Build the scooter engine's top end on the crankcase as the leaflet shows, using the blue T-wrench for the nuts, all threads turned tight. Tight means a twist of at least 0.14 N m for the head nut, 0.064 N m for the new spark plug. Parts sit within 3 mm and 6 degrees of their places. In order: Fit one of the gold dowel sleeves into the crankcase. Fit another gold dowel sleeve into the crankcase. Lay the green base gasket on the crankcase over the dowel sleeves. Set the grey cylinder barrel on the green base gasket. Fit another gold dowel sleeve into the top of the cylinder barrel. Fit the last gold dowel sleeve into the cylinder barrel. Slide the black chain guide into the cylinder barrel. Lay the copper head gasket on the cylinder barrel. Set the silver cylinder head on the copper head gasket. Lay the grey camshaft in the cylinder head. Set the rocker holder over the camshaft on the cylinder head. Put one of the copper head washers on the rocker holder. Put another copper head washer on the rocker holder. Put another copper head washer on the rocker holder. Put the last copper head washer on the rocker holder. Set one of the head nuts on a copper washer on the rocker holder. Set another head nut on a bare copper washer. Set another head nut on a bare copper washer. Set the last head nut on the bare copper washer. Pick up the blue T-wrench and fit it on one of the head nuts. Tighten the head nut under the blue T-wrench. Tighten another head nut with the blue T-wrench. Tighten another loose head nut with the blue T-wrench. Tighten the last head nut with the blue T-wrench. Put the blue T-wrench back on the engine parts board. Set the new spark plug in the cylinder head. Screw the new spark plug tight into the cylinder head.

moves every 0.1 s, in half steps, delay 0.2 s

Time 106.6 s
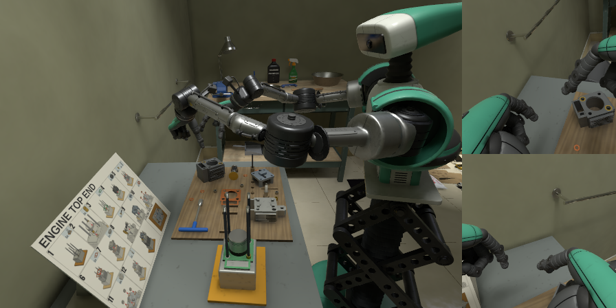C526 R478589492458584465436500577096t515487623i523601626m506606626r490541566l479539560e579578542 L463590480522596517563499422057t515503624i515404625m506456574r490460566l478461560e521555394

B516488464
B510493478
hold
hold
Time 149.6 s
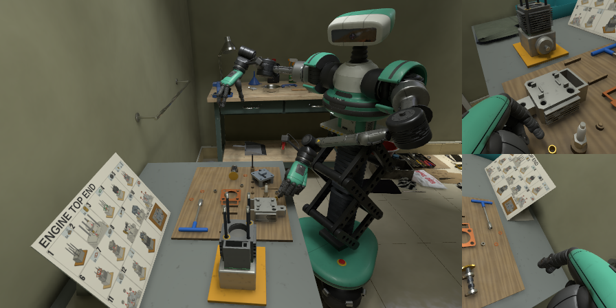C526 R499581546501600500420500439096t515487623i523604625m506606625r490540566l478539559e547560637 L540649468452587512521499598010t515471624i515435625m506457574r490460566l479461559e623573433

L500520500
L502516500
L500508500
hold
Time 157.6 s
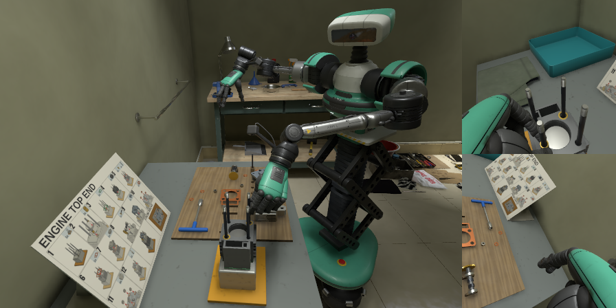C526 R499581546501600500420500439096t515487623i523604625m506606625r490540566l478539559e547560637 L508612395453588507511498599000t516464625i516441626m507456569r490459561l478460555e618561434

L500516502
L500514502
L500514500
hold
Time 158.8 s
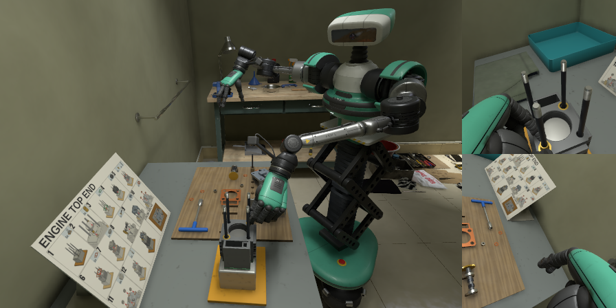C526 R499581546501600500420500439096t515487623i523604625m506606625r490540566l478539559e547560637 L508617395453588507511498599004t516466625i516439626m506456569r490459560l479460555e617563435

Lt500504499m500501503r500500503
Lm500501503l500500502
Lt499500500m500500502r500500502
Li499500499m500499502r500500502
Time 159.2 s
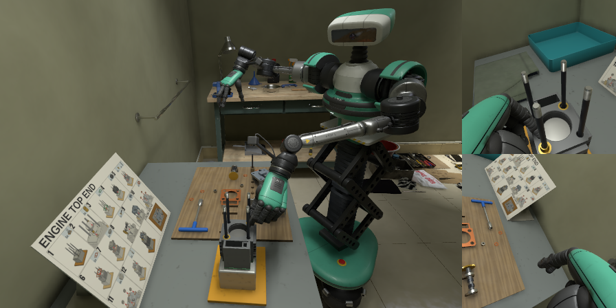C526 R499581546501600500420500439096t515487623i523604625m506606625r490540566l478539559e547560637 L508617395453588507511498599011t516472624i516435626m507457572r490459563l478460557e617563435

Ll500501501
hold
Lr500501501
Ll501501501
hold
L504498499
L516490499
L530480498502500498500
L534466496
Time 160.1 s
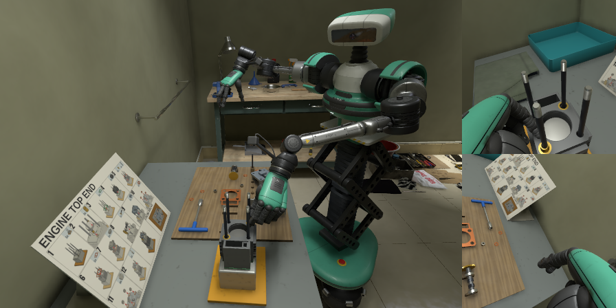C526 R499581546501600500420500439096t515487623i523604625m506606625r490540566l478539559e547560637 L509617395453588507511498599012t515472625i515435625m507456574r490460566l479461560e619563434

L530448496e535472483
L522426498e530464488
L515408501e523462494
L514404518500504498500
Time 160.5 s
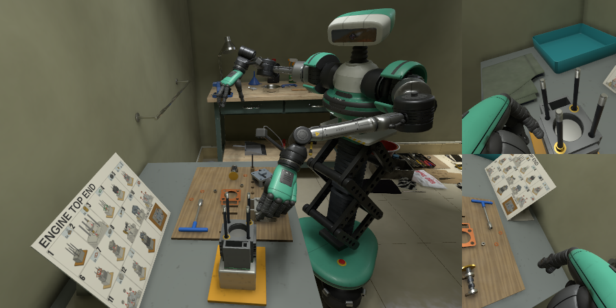C526 R499581546501600500420500439096t515487623i523604625m506606625r490540566l478539559e547560637 L516608395453588507511498599012t515472625i515435625m507456574r490460566l479461560e626557430

L513416536497510496500
L511458567495518493500
L509500592494524491500t500499500i500499500
L507524602494528491500i500501500e515494495
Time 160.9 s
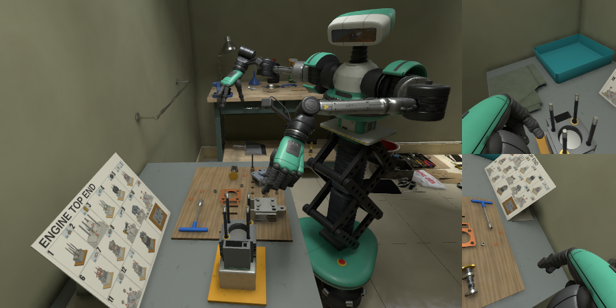C526 R499581546501600500420500439096t515487623i523604625m506606625r490540566l478539559e547560637 L518589400455589508515499599012t515472625i515435625m507456574r490460566l479461560e631551429

L507530602494528489500i500501500
L505530603492528489500
L506530605492528491500
L508530604494526491500
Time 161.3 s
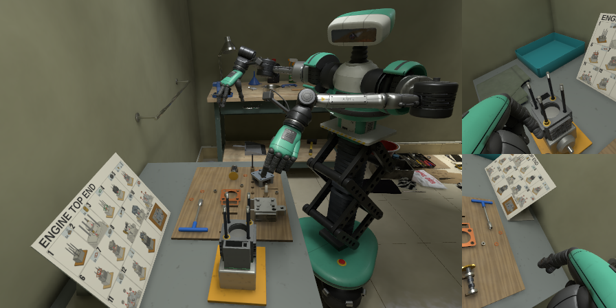C526 R499581546501600500420500439096t515487623i523604625m506606625r490540566l478539559e547560637 L520594422463592511535503594011t515471624i515435625m507456574r490460566l479461560e632551428

L507530602494526489500i500499500e481498508
L505528603492528489500i500500501e476494511
L505528603492528491500e470496514
L507528602494526491500i500501500e470500514
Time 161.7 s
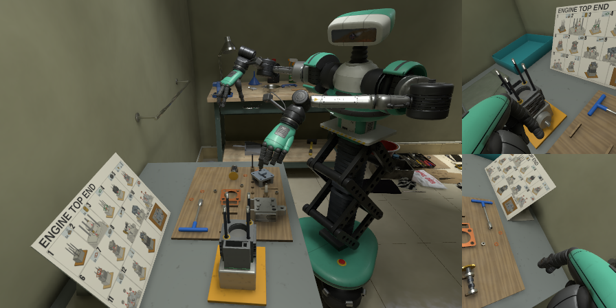C526 R499581546501600500420500439096t515487623i523604625m506606625r490540566l478539559e547560637 L522601445472595511553505585011t515471625i515435625m507456574r490460566l479461560e628551429

L507528602494526489500e461502520
L507530602492528489500e459498522
L505528603492528491500
L506528605494526491500
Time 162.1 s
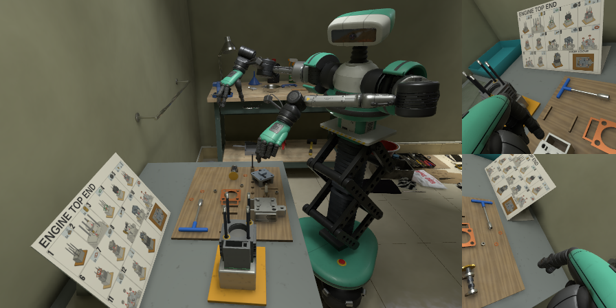C526 R499581546501600500420500439096t515487623i523604625m506606625r490540566l478539559e547560637 L524607467481598510569505572010t515471625i515436625m507456574r490460566l479461560e620551433

L505528603494526491500t500499500
L507528602492526491500e449502540
L507528602492526491500e448496547
L508528604492526491500
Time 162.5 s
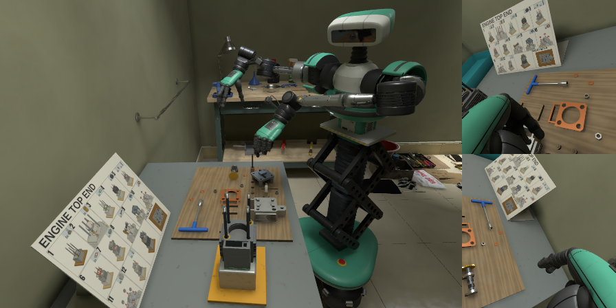C526 R499581546501600500420500439096t515487623i523604625m506606625r490540566l478539559e547560637 L525614489490599508582504556010t515471625i515436625m507456574r490460566l479461560e610552441

L507532602492526491500
L505544593494524491500
L505562578495520493500
L505580548497514496500e471534540
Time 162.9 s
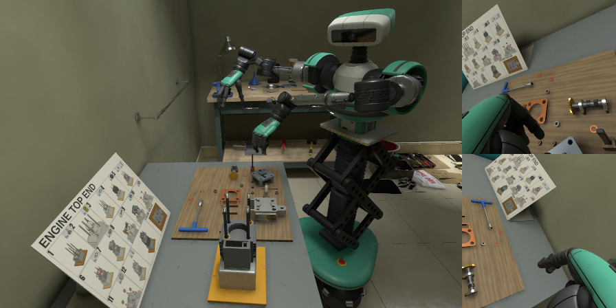C526 R499581546501600500420500439096t515487623i523604625m506606625r490540566l478539559e547560637 L527621512498600503592501539009t515470625i515436625m507456574r490460566l479461560e598554453

L504588520e484538523
L503576504500502500500
L502556500
L500526500
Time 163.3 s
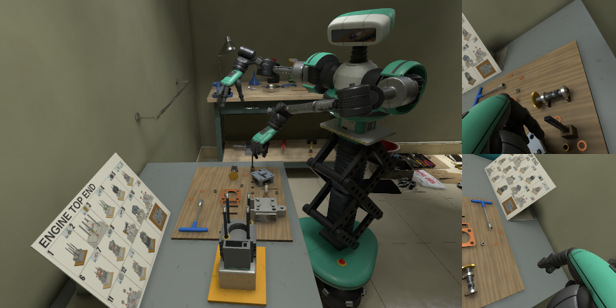C526 R499581546501600500420500439096t515487623i523604625m506606625r490540566l478539559e547560637 L528638521501600501595499532009t515470625i515436625m507456574r490460566l479461560e594562459

hold
hold
L492514500
L485528499500500502500
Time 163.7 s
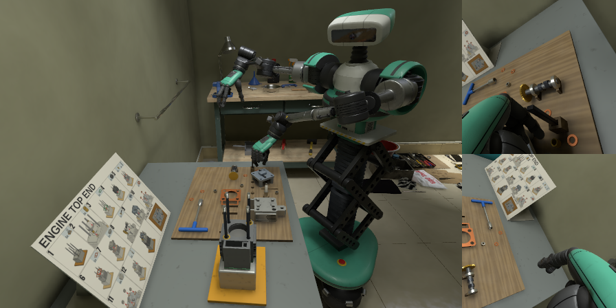C526 R499581546501600500420500439096t515487623i523604625m506606625r490540566l478539559e547560637 L528643521501600500595499531009t515470625i515436625m507456574r490460566l479461560e594564459

L487532498
L494528499
L498524500e497510507
L500518502i500501500e497506507
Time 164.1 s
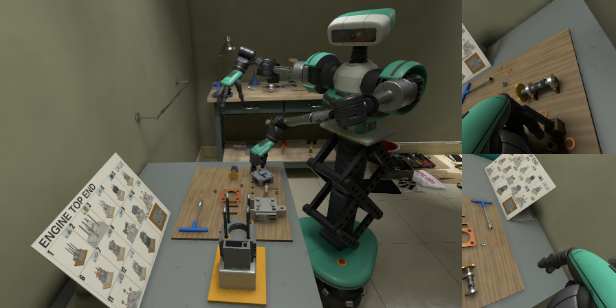C526 R499581546501600500420500439096t515487623i523604625m506606625r490540566l478539559e547560637 L525649520501600500595499531009t515470625i515435625m507456574r490460566l479461560e593569461

L500510500e498504502
Le500502500
hold
Lt500497500i500504500
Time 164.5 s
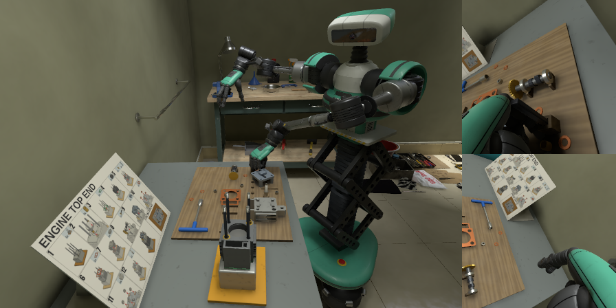C526 R499581546501600500420500439096t515487623i523604625m506606625r490540566l478539559e547560637 L525652520500600501595500531009t515470625i515436626m507456574r490460566l479461560e592570462

Lt500495500i501506500
Lt500495500i501506500
Lt500495500i501507500
Lt500495500i501508500
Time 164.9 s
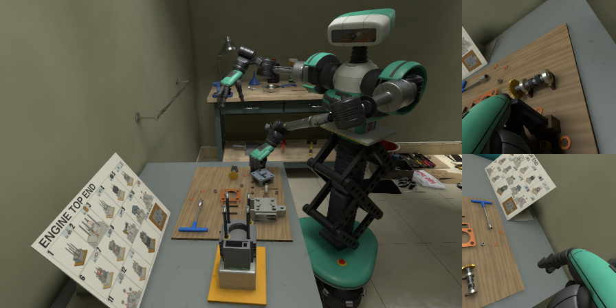C526 R499581546501600500420500439096t515487623i523604625m506606625r490540566l478539559e547560637 L525652520500600501595500531005t515467625i515438626m507456574r490460566l479461560e593569462

Lt500495500i501509499
Lt500497499i501508497
Lt500496498i502510496m500500498r500499498l500499498
Lm500500497r500500497l500500497
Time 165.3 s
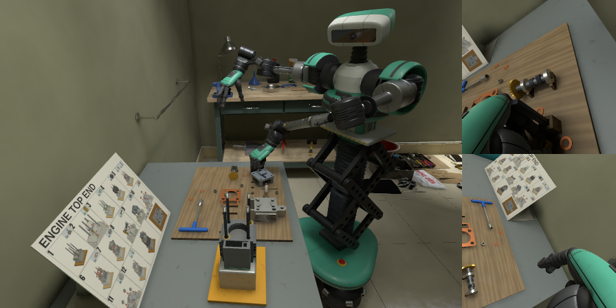C526 R499581546501600500420500439096t515487623i523604625m506606625r490540566l478539559e547560637 L525652520500600501595500532000t515463625i515440627m507456574r490460566l479461560e593569462

L501498504500500500500i501506498m500500497r500500497
L501498504m500500497r500500497l500500498
hold
hold
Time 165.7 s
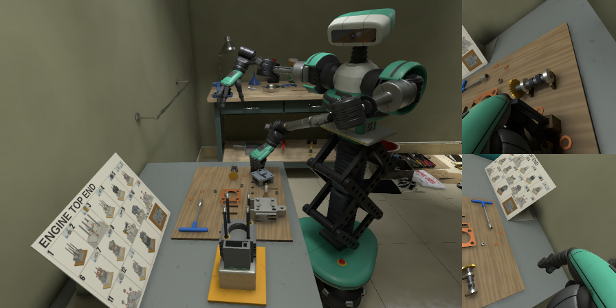C526 R499581546501600500420500439096t515487623i523604625m506606625r490540566l478539559e547560637 L525652520500600501595499532000t515464625i516442626m507456571r490460563l479461557e593570462

Lm500500499r500499499l500499499
hold
L501490504
L501482504
L501468504
L500456502
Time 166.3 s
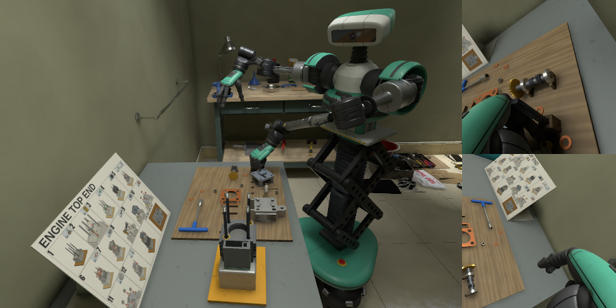C526 R499581546501600500420500439096t515487623i523604625m506606625r490540566l478539559e547560637 L525651520500600501595499532000t515464624i516442626m507456569r490459561l478460555e593569461

L500446502e502468491
L500442500e502464491
L500450498e503470493
L500460500
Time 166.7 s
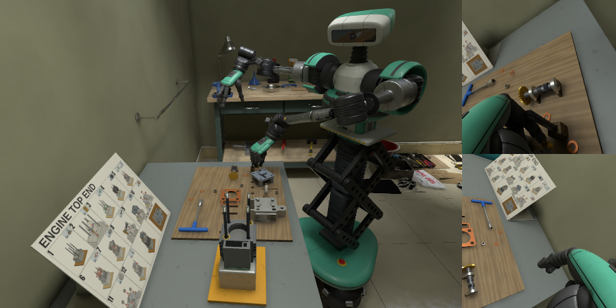C526 R499581546501600500420500439096t515487623i523604625m506606625r490540566l478539559e547560638 L525642521500600501595500532000t515464624i516442626m507456569r490459561l478460555e593563460

L500476500
hold
hold
L498478500
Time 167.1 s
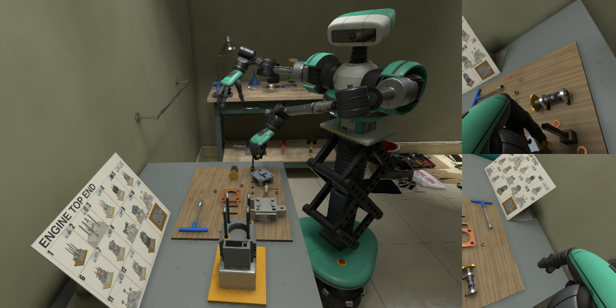C526 R499581546501600500420500439096t515487623i523604625m506606625r490540566l478539559e547560637 L525635520500600501595500532000t515464624i516442626m507456569r490459561l478460555e594560459

L498456498
L488434488
L471428475e508468490
L447450455t502495499e507478493
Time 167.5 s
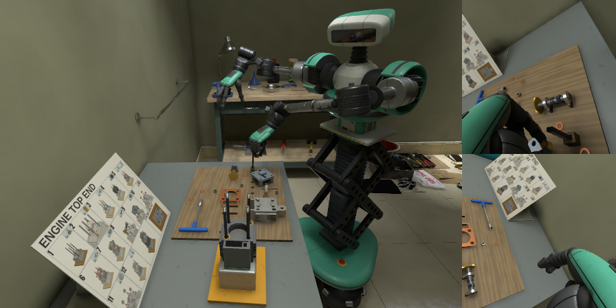C526 R499581546501600500420500439096t515487623i523604625m506606625r490540566l478539559e547560637 L525629520500600501595500531000t515464624i516442626m507456569r490459561l478460555e595556458

L427480438e502498498
L417498428e500510500
L417506428e492516510
L423524435e489526516
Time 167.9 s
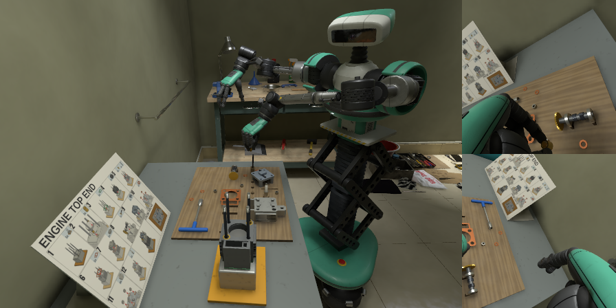C526 R499581546501600500420500439096t515487623i523604625m506606625r490540566l478539559e547560637 L512620509501600500595499532000t516464625i516442626m507456569r490459561l478460555e595555457

L432548444e484538523
L456574462t499495498e486546523
L480596481e490554520
L493592495500500502500e495550517
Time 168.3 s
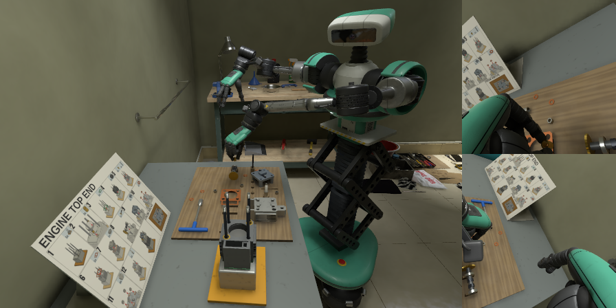C526 R499581546501600500420500440096t515487623i523604625m506606625r490540566l478539559e547560637 L496627496501600501595499532000t517464625i516442626m507456569r490459561l478460555e592562462

L500576500e497540515
L502552502
L502530502
L502520502
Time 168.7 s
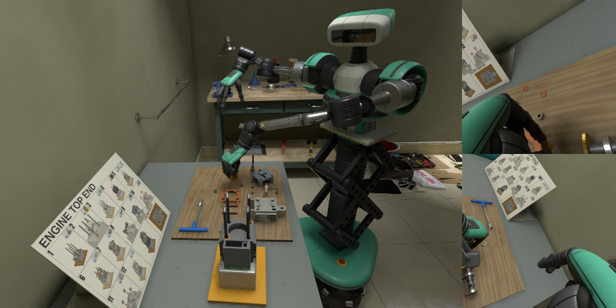C526 R499581546501600500420500439096t515487623i523604625m506606625r490540566l478539559e547560637 L495645495501600501595499532000t516464624i516442626m507456569r490459561l478460555e591571465

L500516500
L500516500
L500516502
L500516502
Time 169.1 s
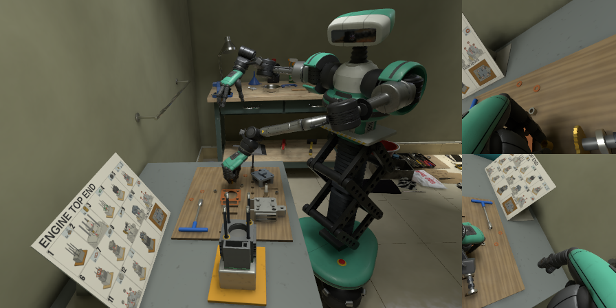C526 R499581546501600500420500439096t515487623i523604625m506606625r490540566l478539559e547560637 L495649495501600501595499532000t516464624i516442626m507456569r490459561l478460555e591573466

L500514500
hold
Lt501496499i501504499
Lt500499500i500501500
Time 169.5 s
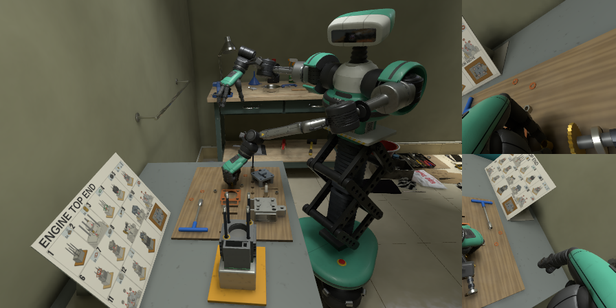C526 R499581546501600500420500439096t515487623i523604625m506606625r490540566l478539559e547560637 L495653495501600501595499532000t515464624i516442626m507456569r490459561l478460555e591575467

Lt500501500i500499500
Lt500501500i500499500
Lt500502500i500498500
Lt500502500i500498500
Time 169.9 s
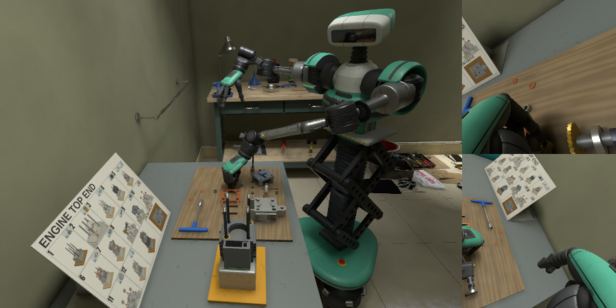C526 R499581546501600500420500439096t515487623i523604625m506606625r490540566l478539559e547560637 L495653495501600501595499532002t516466624i516441626m507456569r490459561l478460555e591575467

L502500500t500506500i499494500m500500501r500500501l500500501
Lt500505500i499494499m500500502r500500502l500500502
Lm500501503r500501503l501501503
Li500499500m500501503r500501503
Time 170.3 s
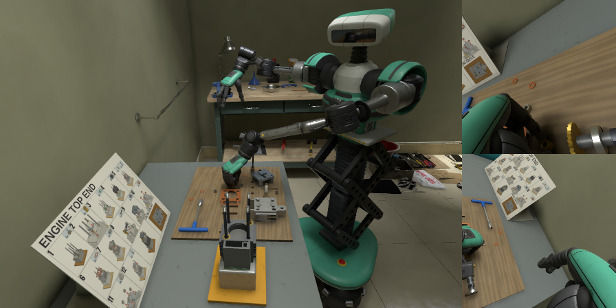C526 R499581546501600500420500439096t515487623i523604625m506606625r490540566l478539559e547560637 L495653495501600501595499532009t515470624i515437626m507456569r490459561l478460556e591575467

Lm500500502l500500502
Lm499500502r500500502l500500501
Ll500500501
Lm500500501
hold
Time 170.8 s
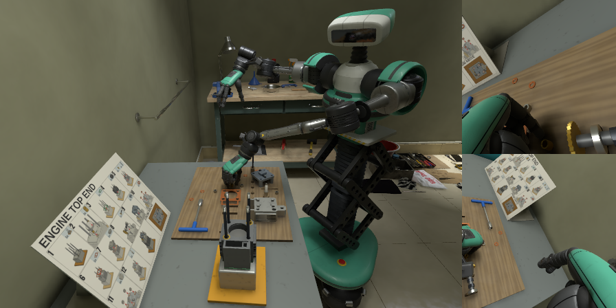C526 R499581546501600500420500439096t515487623i523604625m506606625r490540566l478539559e547560637 L495653495501600501595499532011t515472624i515434626m506457574r491460566l479461559e591575467

L500496500
L500480500
L500464500
L504456501504500501500
L509458504511500504500e511474471
L518470509522500506500
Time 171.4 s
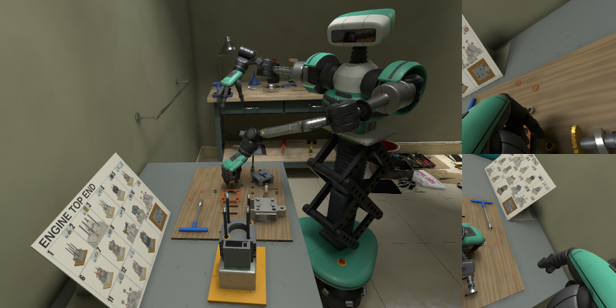C526 R499581546501600500420500439096t515487623i523604625m506606625r490540566l478539559e547560637 L495648495500600501595499532011t515472624i515434626m507457574r491460566l479461559e592572464

L525480514530502509500
L529484515535500512500
L529484515537500511500
L530486517537500511500
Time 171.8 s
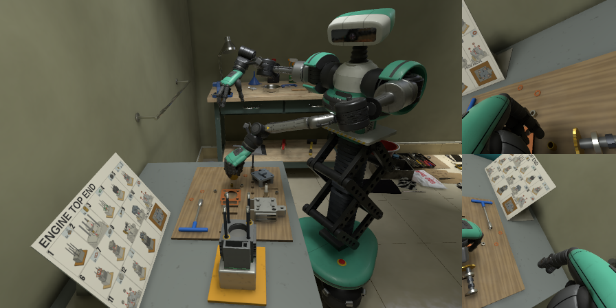C526 R499581546501600500420500439096t515487623i523604625m506606625r490540566l478539559e547560638 L499641498495598518595499531011t515472624i515434626m507457574r491460566l479461559e598570454

L528488517534500510500
L521488514528500507500e529510470
L514492510520502506500e519504480
L507496505
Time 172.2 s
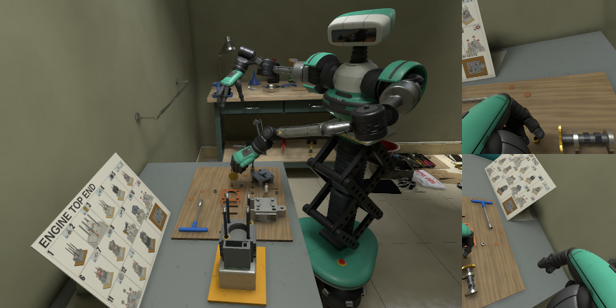C526 R499581546501600500420500439096t515487623i523604625m506606625r490540566l478539559e547560637 L505638502487590542595499531011t515472624i515435626m507457574r491460566l479461559e606574445

hold
L502498500502500500500
hold
L500500500
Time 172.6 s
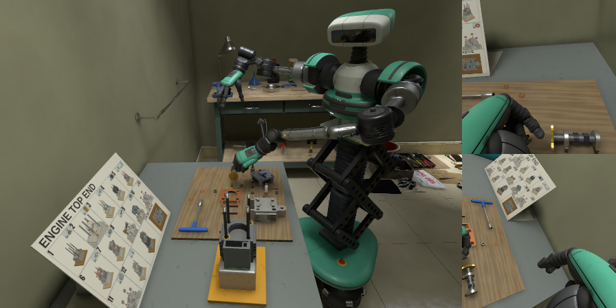C526 R499581546501600500420500439096t515487623i523604625m506606625r490540566l478539559e547560637 L506637503485587548595500530011t515472624i515434626m507457574r491460566l479461559e607574444

hold
B502506495
B506517486
B511529475
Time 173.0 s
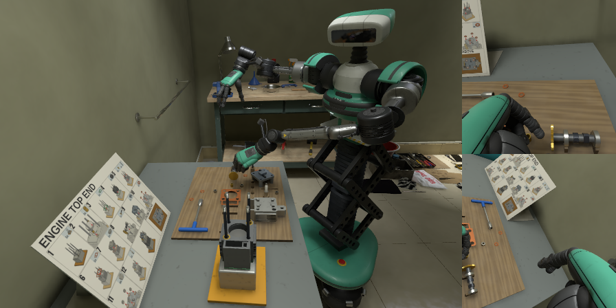C526 R499581546501600500420500440096t515487623i523604625m506606625r490540566l478539559e547560637 L506637503485586548595499530011t515472624i515434626m507457574r491460566l479461559e607574443

B515540467
B519549460
B522554455
B524557452
